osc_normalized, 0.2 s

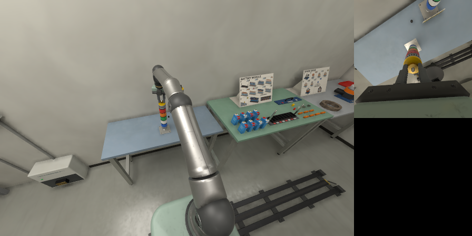R 745 41 1067, 0 0 -100, -40 -92 0, 27. Base. Camera 12 128 1589, 70 -20 -69, -27 -96 0

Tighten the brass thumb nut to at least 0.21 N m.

[0.002, 0.005, 0.000, 0.000, -0.001, -0.183, 0.72, 0.000, 0.000, 0.000]
